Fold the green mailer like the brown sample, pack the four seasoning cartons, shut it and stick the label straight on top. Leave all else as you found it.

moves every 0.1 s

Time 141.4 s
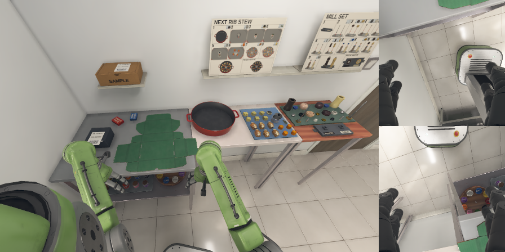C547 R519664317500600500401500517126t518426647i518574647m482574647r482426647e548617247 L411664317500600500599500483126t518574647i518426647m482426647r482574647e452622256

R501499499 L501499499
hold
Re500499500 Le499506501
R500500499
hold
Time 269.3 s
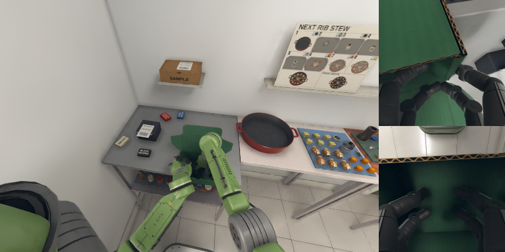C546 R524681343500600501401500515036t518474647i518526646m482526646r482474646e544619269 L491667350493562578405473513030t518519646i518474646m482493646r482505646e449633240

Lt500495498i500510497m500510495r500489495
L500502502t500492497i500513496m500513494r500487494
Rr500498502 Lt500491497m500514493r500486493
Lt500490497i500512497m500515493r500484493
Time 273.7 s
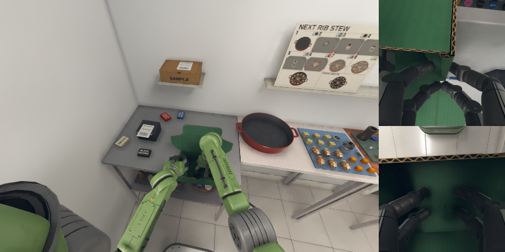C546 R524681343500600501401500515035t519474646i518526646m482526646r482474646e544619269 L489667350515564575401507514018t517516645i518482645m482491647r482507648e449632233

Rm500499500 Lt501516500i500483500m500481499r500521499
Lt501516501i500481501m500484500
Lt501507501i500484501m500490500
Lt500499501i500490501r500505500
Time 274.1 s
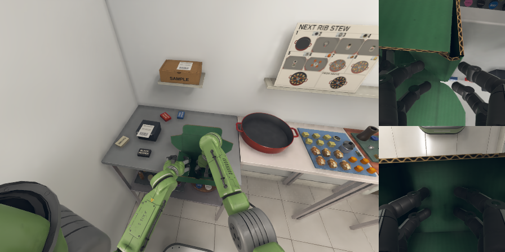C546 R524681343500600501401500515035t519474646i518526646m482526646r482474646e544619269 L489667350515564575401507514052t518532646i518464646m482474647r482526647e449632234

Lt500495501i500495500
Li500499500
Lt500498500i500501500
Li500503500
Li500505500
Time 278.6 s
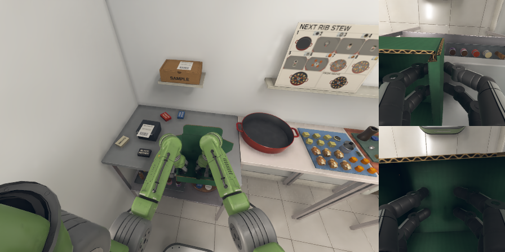C546 R524681342500600501401500515036t519473647i518525646m482526646r482473647e545619268 L488680345508599509401507514005t518508644i518487643m482488643r482509645e462625266

Lt500501499i500499499m500499499r500501499
Rt499499500 Lt500501499i500498500m500498500r500500499
Rr500495502 Lt500500499i500497500m500497500r500500499
Lt500509500i500490502m500490502r500510500
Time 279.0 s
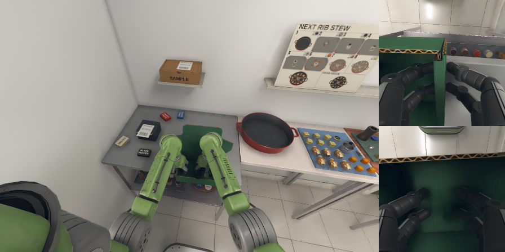C546 R524681343500600501401499515036t518474647i518526647m482526646r482474647e544619268 L488679345508599509401507514011t518513644i518486642m482486642r482514645e461625266

Lt500513502i500489504m500489503r500513501
Rt500499501 Lt500513502r500513501
Lt500506501m500495502r500506501
Ri500518503r500495502 Lt500501501
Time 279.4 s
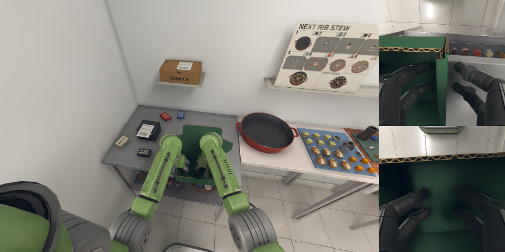C546 R524681343500600501401499515036t518474647i518526647m482526646r482474647e544619268 L488679345508599509401507514035t518526646i518475646m482476645r482526646e461625266

Ri500518503 Li500499501
L501500501m500499501
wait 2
L501501501
Rt501498500 L501500501
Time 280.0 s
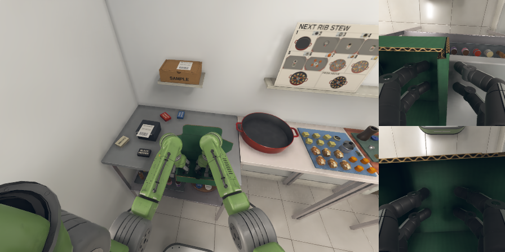C546 R524681343500600501401500515036t518474647i518526647m482526646r482474647e544619269 L489679345508599509401507514035t518525647i518474647m482474647r482526646e461625266

L501497501
L501493502t500501500
L501490502
L501487503500500501500
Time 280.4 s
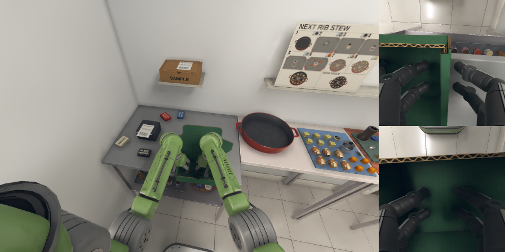C546 R524681343500600501401499515036t519474647i518526647m482526646r482474647e544619268 L489676345509599509401507514036t518526647i518474647m482474647r482526646e461624267

L501485505
L501486506
L501488505500500501500
Rt500499500 L501493504
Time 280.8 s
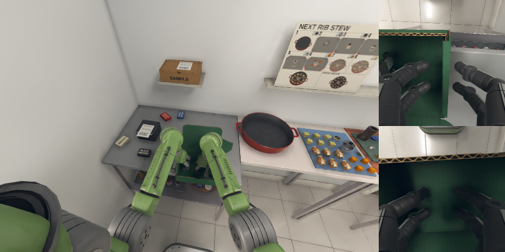C546 R524681343500600501401499515036t519474647i518526647m482526646r482474647e544619268 L489670346507599510401506514036t518526647i518474647m482474647r482526646e462621269

L501497503
hold
hold
Rt499499501
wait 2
L499501500
hold
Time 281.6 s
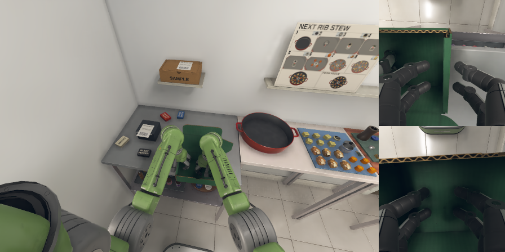C546 R524681343500600501401500515036t518474647i518526647m482526646r482474647e544619268 L489669347507599510401505514036t518526647i518474647m482474647r482526646e462621269

hold
Rt500498500i500517503
Rr500494502
L501499502499500500500
L501494504497500500500
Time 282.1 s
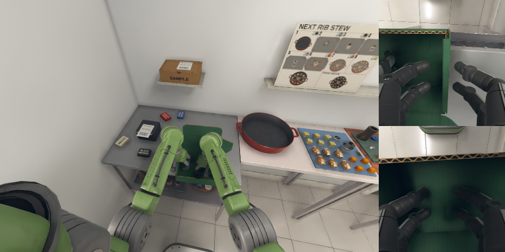C546 R524681343500600501401500515036t518474647i518526647m482526646r482474647e544619268 L489669347507599509401505514036t518526647i518474647m482474647r482526646e462621269

L502488506494500500500
L504482507492500500500
L508483506493500500500
L513490503496500500500
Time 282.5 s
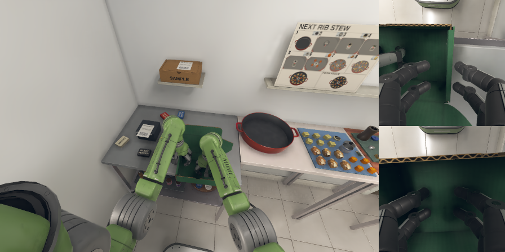C546 R524681343500600501401500515036t518474647i518526647m482526646r482474647e544619268 L491662348507600500401507514036t518526647i518474647m482474647r482526646e464615276

Ri500517503 L514499500
L511506500
L506510500
L502510501
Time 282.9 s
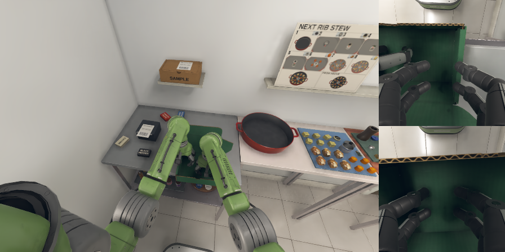C546 R524681343500600501401500515036t518474647i518526647m482526646r482474647e544619269 L495663348506600500401506514036t519526646i518474647m482474647r482526646e466614278

L501512501
L501515501r500500501
L501517500t500501501i500501500m500501500r500501501
L501520500t500498500i500506498m500506498r500496499
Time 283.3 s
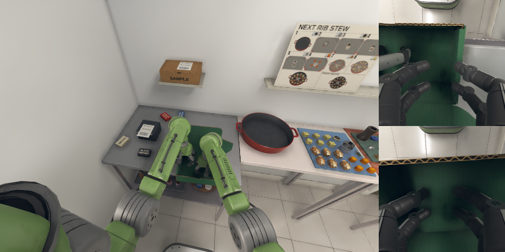C546 R524681343500600501401500515036t518474646i518526647m482526646r482474647e544619269 L495664349505600500401505513034t519525645i518474647m482475647r482524646e466615279

L502522500t500496500i500509497m500509497r500494498
L502523500i500508498m500508498
Rt500499501 Li500506499m500506499r500496499
Ri500517503 L504522499i500503500m500502500
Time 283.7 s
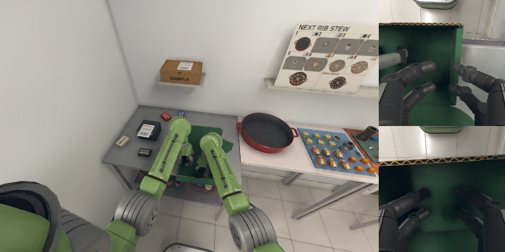C546 R524681344500600501401500515036t518474647i518526647m482526646r482473647e545619270 L495665350504600500401504514022t519522642i518483644m482483644r482518644e467615280

Li500500501
L505521499t499504505i500490503m500490503r500508503
Lt499505505i500490502m500490502
Rr500496501 L505520499t499506506r500508502
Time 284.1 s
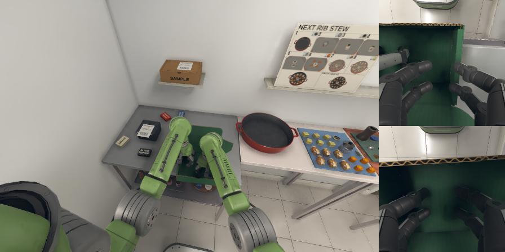C546 R524681344500600501401500515037t518474647i518527647m482526646r482473647e544619270 L495664350504600500401504514031t519523643i518476647m482476646r482520645e467615280

L503518500t499506506i500497500r500508502
R500514498i500515502 L502514500t499505506r500508502
R500510498i500515503r500497501 L501507500r500507501
R501502498i500514503 L500501500499500496500t499505504r500506501
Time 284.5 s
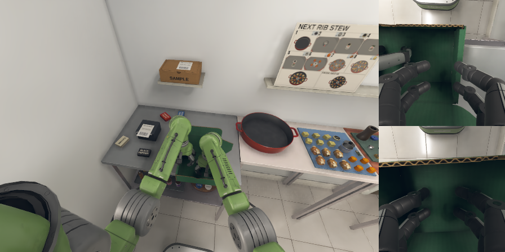C546 R524680343500600501401500515038t518474647i518528647m482526646r482473647e544619269 L495663348504600499401504513035t518525648i518474647m482474646r482527647e466614279

R501490498 L498495501
R502475498500499500500t501499500 L497491501r500499500
R504461498501499501500i500498499r500500499 L496490499t500501500r500497500
R508460494501499503500t500501499i500489498r500503499 L497491497t500497497
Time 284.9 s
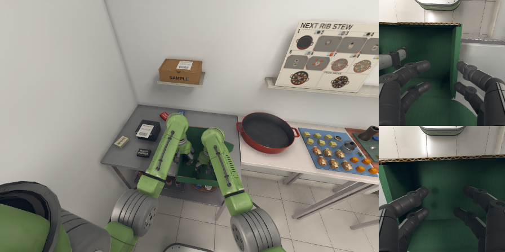C547 R525669340499600501401499514049t519473647i518538649m482526646r482471647e545615265 L494660347507600499401507513039t518529649i518474647m482474646r482528647e466612276

R514466493501499507500i500487497
R520475492502499511500 L500499498
R524485492503499514500i500495499
R525493490505500515500 Lt501500500
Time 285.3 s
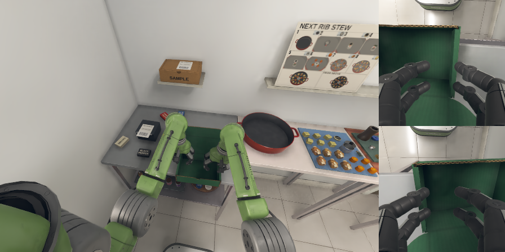C547 R533660338483598504402482512036t518474646i518527647m482526646r482473647e550613261 L494659348507600499401507513036t518526647i518474647m482474646r482526647e465612276

R524499488507499514500r500501500
R520502487508499511500
R514502490507500508500
R508501494504500505500
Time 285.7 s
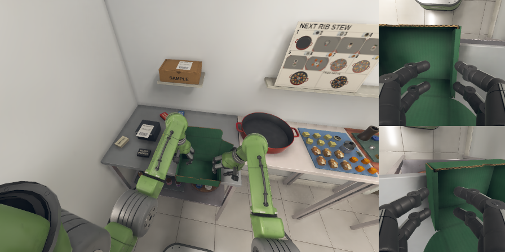C547 R539660335468594514406467509036t518474646i518526647m482526646r482474647e554617251 L493659348507600499401507513036t519526647i518474647m482474646r482526647e465612276

hold
hold
hold
hold
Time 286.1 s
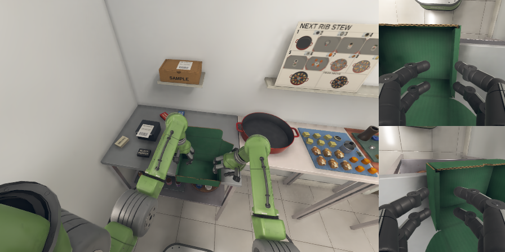C547 R540661334467593514407466509036t518474646i518526647m482526646r482474647e555617250 L494660348507600499401507513036t519526647i518474647m482474646r482526647e465612276

R500500498
hold
R500500498 L500499497
R499500498 L500498497
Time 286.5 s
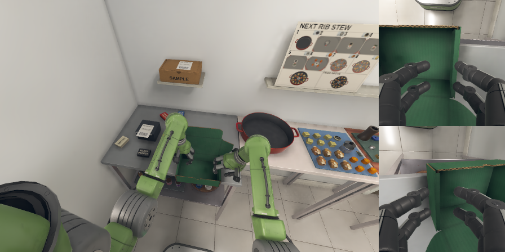C547 R540661334467593514406466509036t518474646i518526647m482526646r482474647e555617250 L494659347507600499401507513036t519526647i518474647m482474646r482526647e465612276

hold
hold
R500500499 L499500498
hold
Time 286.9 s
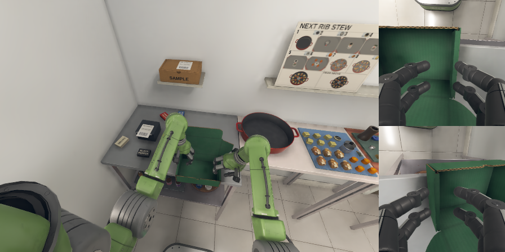C547 R540661334467593514406466509036t518474646i518526647m482526646r482474647e555617249 L493659347507600499401507514036t519526647i518474647m482474646r482526647e465612276

R500502499500500499500t500504500i500495500m500496500r500505500
R500506499500500496500t500505500 L499498498500500501500
R499512499499501492500i500495500m500496500r500506500 L498496496501500503500
R498520500498502488500t500505500i500495500m500496500r500506500 L497494493501500504500
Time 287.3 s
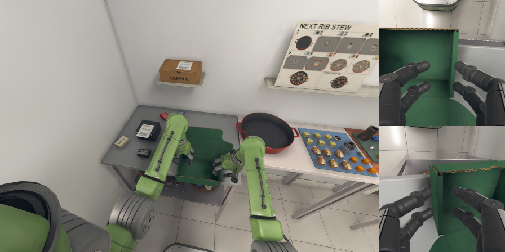C547 R540664334474596513404473510026t518479646i518521647m482522646r482479647e554618250 L493658346505600499401505514036t519526647i518474647m482474646r482526647e465611275

R497525500498502485500t500505500i500495500m500496500r500506500 L496494492501500504500
R497528499498501484500i500495500m500496500r500506500 L497494493500500503500
R497525499499501485500t500505500i500495500m500496500r500506500 L498497495500500503500
R498519500499501488500t500505500i500495500m500496500r500506500
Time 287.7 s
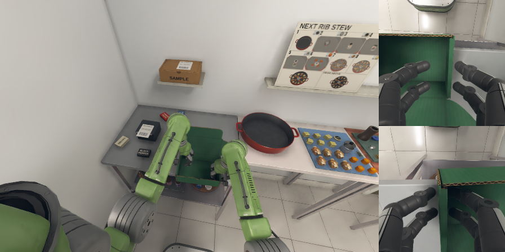C547 R540675334496599511401494512015t518485646i518515647m482518646r482486647e552621251 L492656344500600500401500514036t519526647i518474647m482474646r482526647e465610273

R499512500500501492500i500495500m500496500r500506500
R500505499500501496500t500505500i500495500m500496500r500506500
Rt500505500i500499500m500496500r500503500
Rt500505500m500496500r500500499
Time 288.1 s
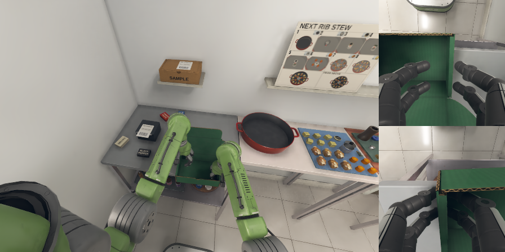C547 R540677334501599511401500513007t518490647i518513647m482514647r482490647e550622252 L492656344500600500401500514036t519526647i518474647m482474646r482526647e465610273

Rt500499500m500498500
Rt500507497i500487495m500490496r500512495 L499499499
Rt500515492i500475488m500479489r500525488
Rt500523487i500467481m500470482r500534480
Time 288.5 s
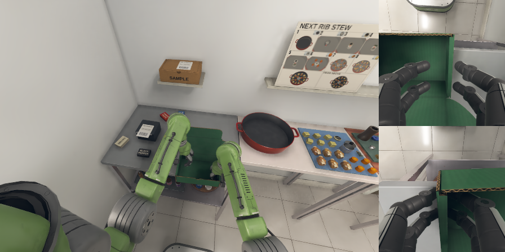C547 R540678334501599510401500513004t518491646i518511646m482512646r482492646e550622251 L492656344500600500401500514036t519526647i518474647m482474646r482526647e465610273

Rm500471483r500532481
R500500500t500521488
Rr500530482
R500500500
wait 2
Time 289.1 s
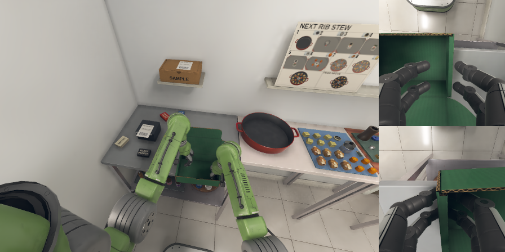C547 R540678335501599511401500513003t518492646i518511646m482512646r482493646e550622252 L492656344500600500401500514036t519526647i518474647m482474646r482526647e465610273

R502500505 L502499506
R505500513 L503498514
R510500523500501500500 L505497523500501500500
R513500530 L506496529500502500500
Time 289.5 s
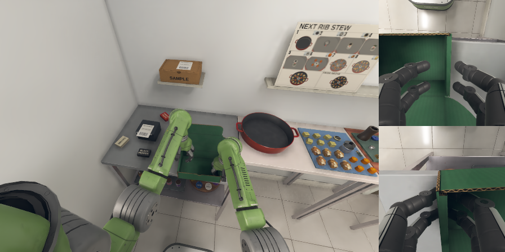C547 R543678342501599510401500514003t518492646i518511646m482512646r482493646e550622257 L493656351500600500401500514036t519526647i518474647m482474646r482526647e467609279

R515500533500501500500 L506495532
R514500532500502500500 L506495531501502500500
R512500524 L505496525
R508499516501502500500 L503496517501501500500
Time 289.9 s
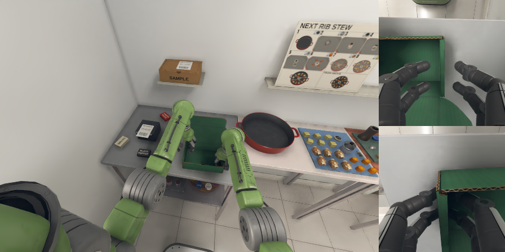C547 R548678353501600510401500516003t518492646i518511646m482512646r482493646e551619268 L495654362500600499401500517036t519526647i518474647m482474646r482526647e470606289

R504499507 L501497508
hold
hold
hold
